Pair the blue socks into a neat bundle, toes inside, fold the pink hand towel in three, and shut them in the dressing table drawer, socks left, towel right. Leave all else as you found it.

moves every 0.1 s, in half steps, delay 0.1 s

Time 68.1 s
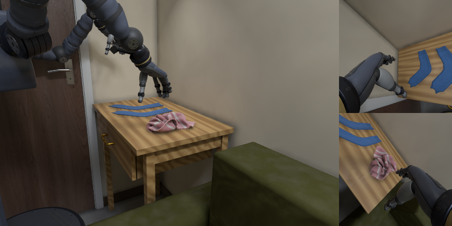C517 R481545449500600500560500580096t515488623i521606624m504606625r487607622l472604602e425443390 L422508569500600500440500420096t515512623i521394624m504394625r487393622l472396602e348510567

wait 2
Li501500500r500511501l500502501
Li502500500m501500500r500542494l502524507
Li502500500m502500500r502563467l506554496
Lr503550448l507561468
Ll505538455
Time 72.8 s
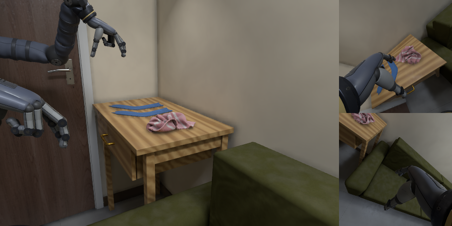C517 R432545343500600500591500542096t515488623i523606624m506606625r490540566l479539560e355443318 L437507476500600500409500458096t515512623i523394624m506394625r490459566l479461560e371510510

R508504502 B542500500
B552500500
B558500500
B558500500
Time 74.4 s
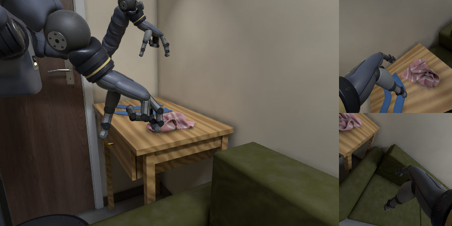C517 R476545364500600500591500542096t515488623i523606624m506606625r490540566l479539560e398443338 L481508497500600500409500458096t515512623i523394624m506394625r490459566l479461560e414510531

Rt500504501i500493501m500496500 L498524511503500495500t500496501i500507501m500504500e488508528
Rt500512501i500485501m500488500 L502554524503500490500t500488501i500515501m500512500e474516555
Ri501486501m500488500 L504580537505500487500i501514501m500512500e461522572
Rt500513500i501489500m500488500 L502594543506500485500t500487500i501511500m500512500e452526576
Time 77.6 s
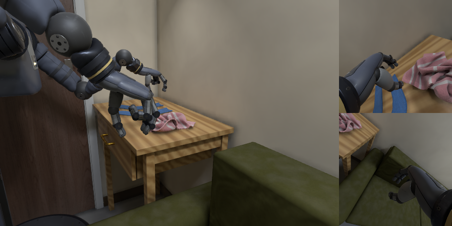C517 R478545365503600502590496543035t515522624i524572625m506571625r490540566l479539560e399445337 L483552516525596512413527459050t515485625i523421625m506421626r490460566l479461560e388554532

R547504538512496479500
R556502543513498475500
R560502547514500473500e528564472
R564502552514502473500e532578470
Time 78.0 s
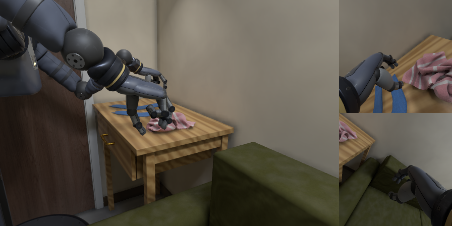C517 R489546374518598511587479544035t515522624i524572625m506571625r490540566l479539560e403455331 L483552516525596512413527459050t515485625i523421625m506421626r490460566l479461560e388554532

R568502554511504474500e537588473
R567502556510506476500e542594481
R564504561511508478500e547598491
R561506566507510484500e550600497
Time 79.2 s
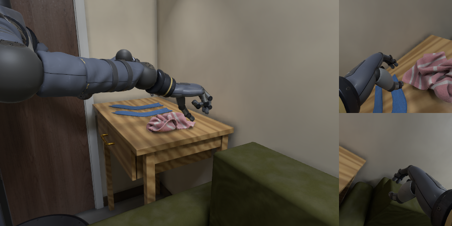C517 R520553422539590518585457532035t515522624i524572625m506571625r490540566l479539560e436513338 L483552516525596512413528459050t515485625i523421625m506421626r490460566l479461560e388554532

R480508588493488516500e541544560
R474506582492486514500e535538558
R472502574493484512500e531528553
R474500564493486512500e527520549
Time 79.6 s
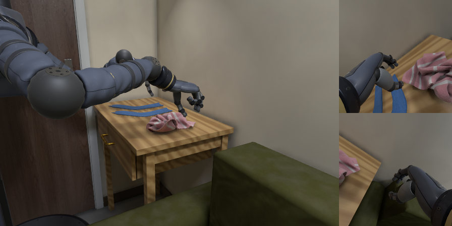C517 R515555442527595514585470542035t515522624i524572625m506571625r490540566l479539560e446523352 L483552516525596512413527459050t515485625i523421625m506421626r490460566l479461560e388554532

R478498549494488510500e520516540
R481498535496490507500e513510529
R487498522498492503500e508506518 L498500499
R494498510
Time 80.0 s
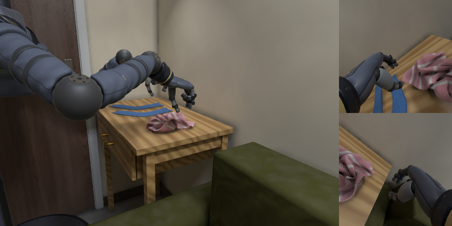C517 R509555454518598512583479552035t515522624i524572625m506571625r490540566l479539560e451527361 L483552517525596512413527459050t515485625i523421625m506421626r490460566l479461560e388554532

hold
hold
L480504518497498501500e485498529
L458508540496496502500e469494560
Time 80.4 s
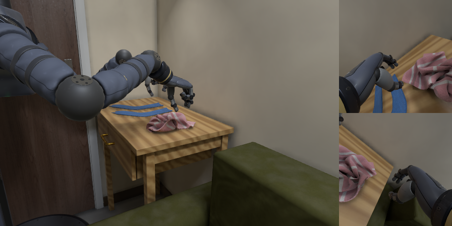C517 R509555455517598512582479553035t515522624i524572625m506571625r490540566l479539560e451527362 L483552516525596512413527459050t515485625i523421625m506421626r490460566l479461560e388554532

L435510562497492505500e450502564
L421514574496492507500e435510554
L416516578495492509500e424512553
L413516579495490509500e419500561
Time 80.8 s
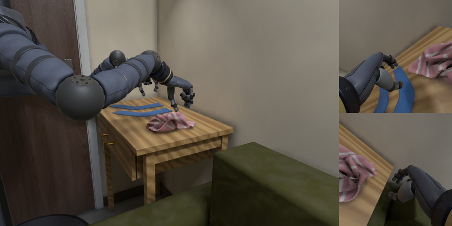C517 R509555455517598512582479553035t515522624i524572625m506571625r490540566l479539560e451527362 L470555528521597510414524454050t515485625i523421625m506421626r490460566l479461560e377555544

L412516581495490509500e413494560
L417516576495490509500e416496548
L449510546
L485502514
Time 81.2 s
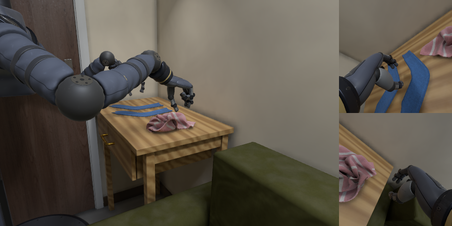C517 R509555455517598512582479553035t515522624i524572625m506571625r490540566l479539560e451527362 L450558546515599508417517447050t515485625i523421625m506421626r490460566l479461560e358555556

hold
hold
hold
hold
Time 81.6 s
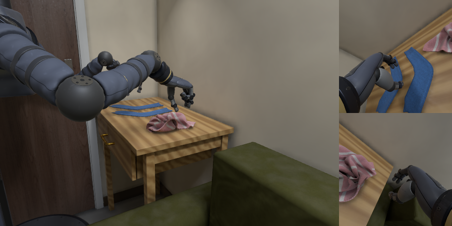C517 R509555455517598512582479553035t515522624i524572625m506571625r490540566l479539560e451527362 L448559547514599508417516447050t515485625i523421625m506421626r490460566l479461560e356555557

R497498501
hold
hold
R499500502
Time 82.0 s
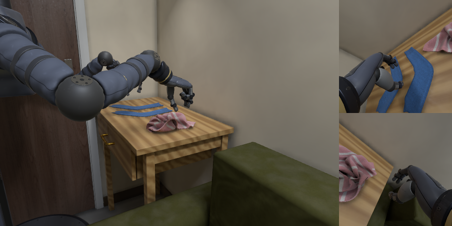C517 R508555455517598512582479553035t515522624i524572625m506571625r490540566l479539560e451527362 L448559547514599508417516447050t515485625i523421625m506421626r490460566l479461560e356555557

hold
hold
Le502512485
Le507530460
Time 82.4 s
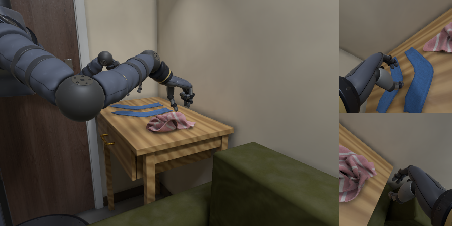C517 R508555455517598512582479553035t515522624i524572625m506571625r490540566l479539560e451527362 L448559547514599508417516447050t515485625i523421625m506421626r490460566l479461560e356555557

Le511542442
Le514542434
Le516538430
Le518534427
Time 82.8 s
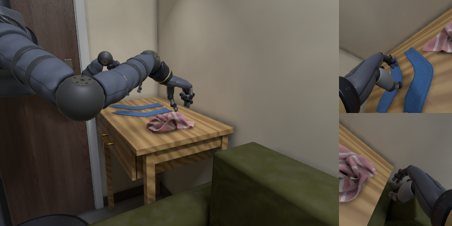C517 R508555455517598512582479553035t515522624i524572625m506571625r490540566l479539560e451527362 L448559547514599507417516447050t515485625i523421625m506421626r490460566l479461560e358563546

L500500500e522530424
Le518520439
hold
R500498500
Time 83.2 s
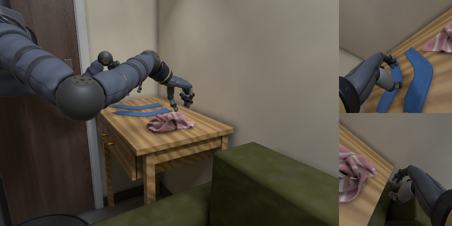C517 R508555455517598512582479553035t515522624i524572625m506571625r490540566l479539560e451527362 L448559547514599507417516447050t515485625i523421625m506421626r490460566l479461560e362569531

hold
hold
hold
R501502498 L462506533498496503500e465496540
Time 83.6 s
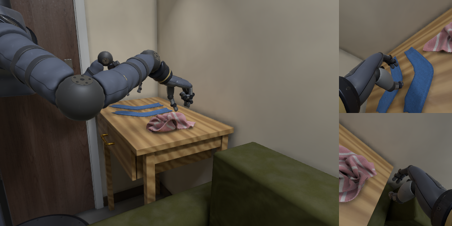C517 R508555455517598512582479553035t515522624i524572625m506571625r490540566l479539560e451527362 L448559547514599508417516447050t515485625i523421625m506421626r490460566l479461560e362569530

R501502498 L424512569496492507500e431496557
L408514585495490509500
L409516583495490509500
R501500498 L413516579495490509500
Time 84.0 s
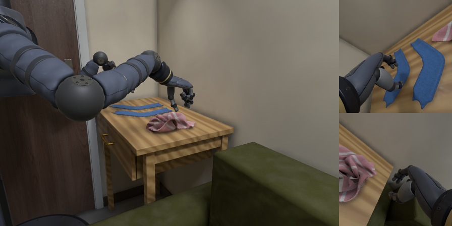C517 R508555455517598512582479553035t515522624i524572625m506571625r490540566l479539560e451527362 L435561559509599506419511442050t515485625i523421625m506421626r490460566l479461560e351569538

L419518573496490507500
L434526561497492505500
L452536546497496505500
L472548528
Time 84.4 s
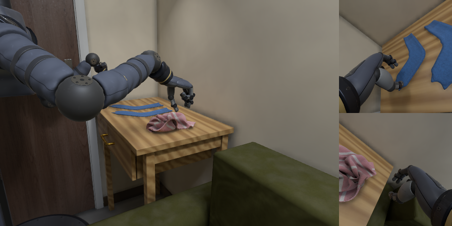C517 R509555455517598512582479553035t515522624i524572625m506571625r490540566l479539560e451527362 L417565575504600503423505437050t515485625i523421625m506421626r490460566l479461560e336568541

L488554512501498503500
L496552502
L500544500
L501526498
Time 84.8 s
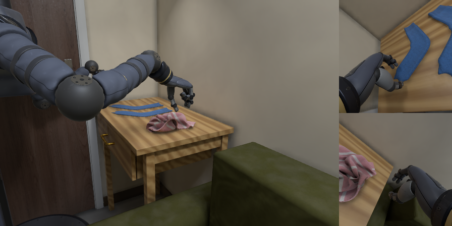C517 R509555455517598512582479553035t515522624i524572625m506571625r490540566l479539560e451527362 L413576579502600502424503436050t515485625i523421625m506421626r490460566l479461560e329570538

hold
L500500500
hold
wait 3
R501502498
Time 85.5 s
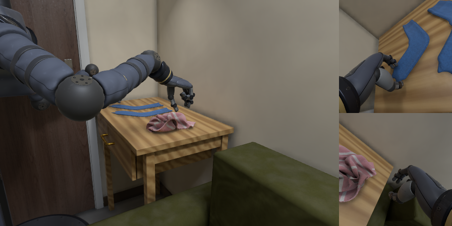C517 R509555455517598512582479553035t515522624i524572625m506571625r490540566l479539560e451527362 L413580579502600502424503436050t515485625i523421625m506421626r490460566l479461560e328570536

hold
hold
hold
L500508500
L500520500
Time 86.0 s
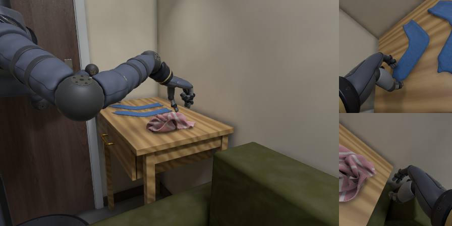C517 R509555455517598512582479553035t515522624i524572625m506571625r490540566l479539560e451527362 L413580579502600502424503436050t515485625i523421625m506421626r490460566l479461560e328570536

L500518500
hold
hold
L498502499
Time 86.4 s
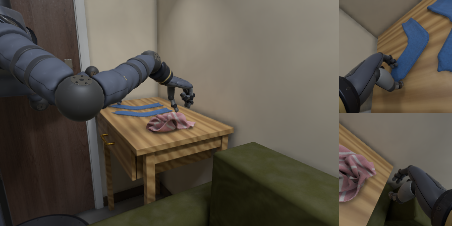C517 R509555455517598512582479553035t515522624i524572625m506571625r490540566l479539560e451527362 L413583579502600502424503436050t515485625i523421625m506421626r490460566l479461560e327570535

L498506499
L500508500
L500510500
L500510500
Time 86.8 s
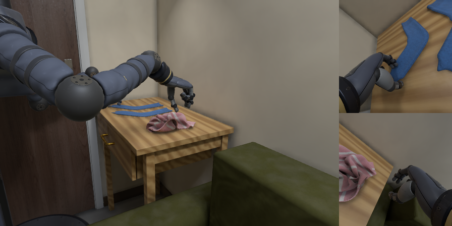C517 R509555455517598512582479553035t515522624i524572625m506571625r490540566l479539560e451527362 L413584579502600502424503436050t515485625i523421625m506421626r490460566l479461560e326571534

L500508500t500494500i500505500m500505500
L502508501
Lm500505500
L502510504i500504500m500505500
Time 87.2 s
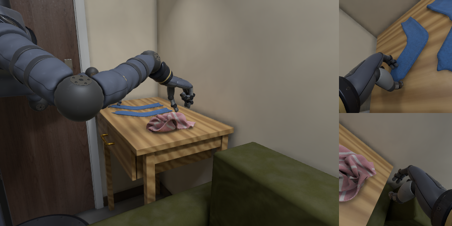C517 R509555454517598512582479553035t515522624i524572625m506571625r490540566l479539560e451527362 L413584578502600502424503436046t515485625i523425625m506424626r490460566l479461560e327571534

Li500504500m500505500
L502510504t500498499i500504500m500505499
L504510505i500504500m500506500
Lt500499500i500504500
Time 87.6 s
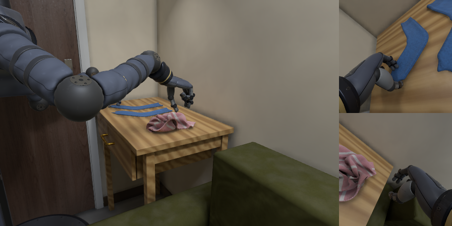C517 R509555454517598512582479553035t515522624i524572625m506571625r490540566l479539560e451527362 L414584579502600502424503436040t515485625i523429625m506430625r490460566l479461560e327571535

L502510504i500504500m500505500
Li500504500m500505500
L501510503i500504500m500505500
Li500504500m500505500
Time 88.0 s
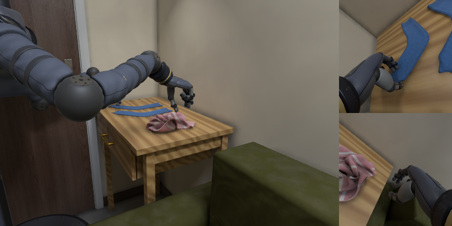C517 R509555454517598512582479553035t515522624i524572625m506571625r490540566l479539560e451527362 L414584579502600502424503436037t515487625i523434625m506436625r490460566l479461560e328571535

Li500504500m500505500
Lt500497500i500504500m500505500
Li500505500m500505500
Li500505500m500505500
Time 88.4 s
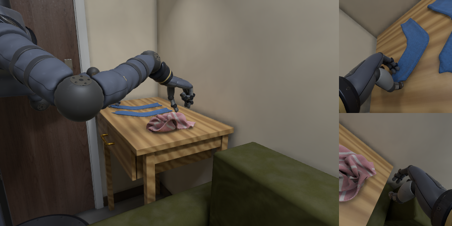C517 R509555454517598512582479553035t515522624i524572625m506571625r490540566l479539560e451527362 L414584579502600502424503436032t515488625i523439625m506442625r490460566l479461560e328571535

Li500505500m500505500
Li500505500m500505500
Li500505500m500505500
Li500505500m500505500
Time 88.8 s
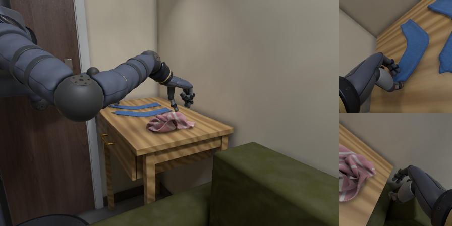C517 R509555454517598512582479553035t515522624i524572625m506571625r490540566l479539560e451527362 L414584579502600502424503436026t515488625i524445625m506449625r490460566l479461560e328571535

Li500505500
Lt500492500i500504499m501500500
Lt501480497i499506497m500505497r500500499l500500499
Lt502468493i497509496m499510494r500500497l501500497
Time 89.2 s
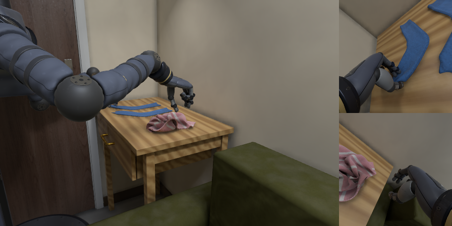C517 R509555454517598512582479553035t515522624i524572625m506571625r490540566l479539560e451527362 L414584579502600502424503436020t515487625i523452625m506453625r490460566l479461560e328571535

R501500503 L501512503t503461489i496511495m497514492
Lr500500497l501499497
Lt503469490i497509495m499509494r500500497l501500497
Lt503468489l500500498
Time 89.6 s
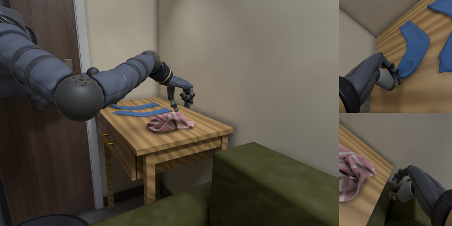C517 R509555454517598512582479553035t515522624i524572625m506571625r490540566l479539560e451527362 L414585579502600502424503436001t515474624i522458622m506458623r490460563l479461557e327571535

Lr500500497l500500498
Lr500500497l500500498
Lt503469489l500499498
L508496498501500498500r499499498l500499498
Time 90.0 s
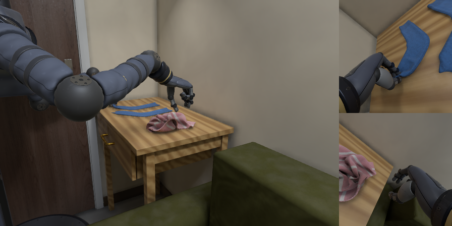C517 R509555454517598512582479553035t515522624i524572625m506571625r490540566l479539560e451527362 L414585579502600502424503436001t515473624i522456623m506457623r491460559l479460554e327571535

L520472491503500495500
L532446486507500492500r500499498l500499499
L536428482507500492500r500499499l500499499
L540422480508500491500r500499499
